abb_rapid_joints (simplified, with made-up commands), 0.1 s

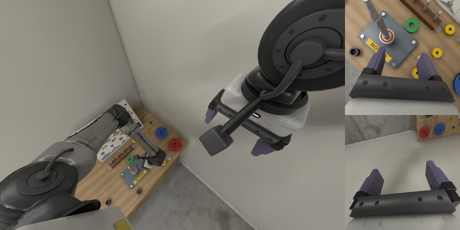R joints 133 14 -100 103 -49 83 -97, 379 27 742, 0 0 -100, 0 100 0, 94. L joints 49 41 -117 100 61 -88 21, 215 316 123, -43 53 -73, 82 57 -8, 70. Torso joints 703. Base. Camera 213 47 960, 41 37 -83, 67 -74 0
T_ROB_R: MoveAbsJ [133.4,13.7,-100.1,102.7,-48.5,83.4,-97.4], v10, fine, tool0;
T_ROB_R: g_MoveTo 94.0;
T_ROB_L: MoveAbsJ [49.1,41.3,-117.1,100.2,61.5,-88.1,20.8], v10, fine, tool0;
T_ROB_L: g_MoveTo 70.1;
Set_torso [703.0];
Set_base [0.0,0.0,0.0];

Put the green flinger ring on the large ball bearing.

T_ROB_L: MoveAbsJ [50.1,47.7,-118.6,103.7,54.2,-80.4,13.8], v300, fine, tool0;
Set_base [-0.2,0.0,0.0];
